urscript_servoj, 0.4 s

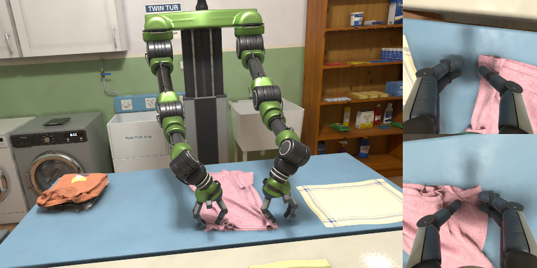R joints -7 45 37 41 -79 90, 703 -71 868, 0 0 -100, 0 -100 0, 29, tips 0 -24 145, 12 23 146, -12 22 146. L joints -2 53 25 32 -78 85, 731 164 880, 0 14 -99, 0 -99 -14, 30, tips 0 24 146, 12 -23 146, -12 -23 146. Torso joints 678. Base. Camera 1541 -138 1458, -95 6 -31, 8 99 -6
servoj([-0.1271, 0.7815, 0.6449, 0.7071, -1.3794, 1.5685]) # right
rq_move(196) # right
set_thumb([0.000, -0.024, 0.145]) # right
set_index([0.012, 0.023, 0.146]) # right
set_middle([-0.012, 0.022, 0.146]) # right
servoj([-0.0301, 0.9223, 0.4334, 0.5658, -1.3695, 1.4860]) # left
rq_move(195) # left
set_thumb([0.000, 0.024, 0.146]) # left
set_index([0.012, -0.023, 0.146]) # left
set_middle([-0.012, -0.023, 0.146]) # left
set_torso([0.678])
set_base([0.000, 0.000, 0.0000])

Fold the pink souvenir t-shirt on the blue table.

servoj([-0.1273, 0.8035, 0.5843, 0.7120, -1.3514, 1.5446]) # right
rq_move(195) # right
set_index([0.012, 0.023, 0.147]) # right
set_middle([-0.012, 0.023, 0.146]) # right
servoj([-0.0287, 1.0199, 0.2114, 0.5831, -1.2649, 1.4151]) # left
rq_move(194) # left
set_base([0.000, 0.000, -0.0001])
